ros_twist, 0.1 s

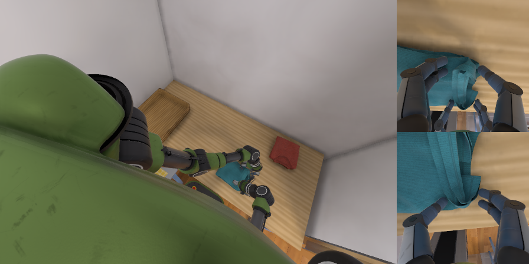R 300 -158 34, 7 -1 -100, -5 -100 0, 57, tips 0 -38 145, 12 37 147, -12 37 146. L 429 -150 38, -5 1 -100, -6 -100 -1, 56, tips 0 37 145, 12 -36 146, -12 -36 146. Base. Camera 85 33 991, 38 25 -89, 55 -84 0

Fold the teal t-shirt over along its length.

right_twist: {linear: {x: 0.000, y: 0.000, z: 0.000}, angular: {x: 0.00, y: 0.00, z: 0.00}}
right_gripper: {position: 0.048}
right_thumb: {thumb_x: 0.000, thumb_y: 0.010, thumb_z: 0.000}
right_index: {index_x: 0.000, index_y: -0.010, index_z: 0.000}
right_middle: {middle_x: 0.000, middle_y: -0.010, middle_z: 0.000}
left_twist: {linear: {x: 0.000, y: 0.000, z: 0.000}, angular: {x: 0.00, y: 0.00, z: 0.00}}
left_gripper: {position: 0.046}
left_thumb: {thumb_x: 0.000, thumb_y: -0.010, thumb_z: 0.000}
left_index: {index_x: 0.000, index_y: 0.010, index_z: 0.000}
left_middle: {middle_x: 0.000, middle_y: 0.010, middle_z: 0.000}
cmd_vel: {linear: {x: 0.000, y: 0.000}, angular: {z: 0.00}}
